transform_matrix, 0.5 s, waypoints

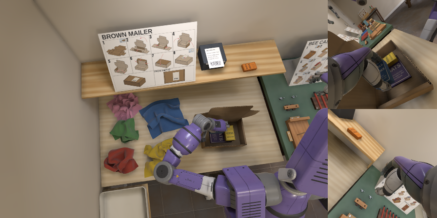R 479 -305 350, 9 -8 -99, 99 13 7, 44, tips 15 17 124, 21 76 125, 4 76 126, -13 76 122. L 379 143 109, 7 -7 -99, 8 100 -6, 75, tips 15 -3 125, 21 -93 126, 4 -93 125, -12 -93 122. Base. Camera 173 462 1216, 32 -3 -95, -13 -99 -1
right matrix: -0.128 0.988 0.085 0.479 0.988 0.134 -0.076 -0.305 -0.086 0.074 -0.993 0.350; gripper: 0.044; thumb: 0.015 0.017 0.124; index: 0.021 0.076 0.125; middle: 0.004 0.076 0.126; ring: -0.013 0.076 0.122
left matrix: -0.994 0.075 0.074 0.379 0.070 0.995 -0.067 0.143 -0.079 -0.062 -0.995 0.109; gripper: 0.075; thumb: 0.015 -0.003 0.125; index: 0.021 -0.093 0.126; middle: 0.004 -0.093 0.125; ring: -0.012 -0.093 0.122
base: 0.000 0.000 0.000

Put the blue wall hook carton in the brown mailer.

right matrix: -0.128 0.988 0.085 0.479 0.988 0.134 -0.076 -0.304 -0.087 0.074 -0.993 0.349; gripper: 0.045; thumb: 0.015 0.018 0.124; index: 0.021 0.077 0.125
left matrix: -0.994 0.075 0.079 0.384 0.070 0.995 -0.065 0.143 -0.084 -0.059 -0.995 0.036; gripper: 0.060; thumb: 0.015 -0.023 0.124; index: 0.021 -0.084 0.127; middle: 0.004 -0.087 0.125; ring: -0.012 -0.089 0.122
